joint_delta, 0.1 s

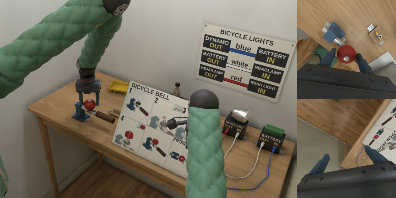R joints 89 27 -81 99 -91 98 -107, 792 10 252, 0 0 -100, 0 100 0, 110. L joints 128 -1 129 132 80 40 -34, 464 576 117, 0 0 -100, 98 -20 0, 66. Torso joints 692. Base. Camera 492 -628 917, 18 82 -55, 98 -19 4

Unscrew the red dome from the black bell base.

L536530525503477451219500
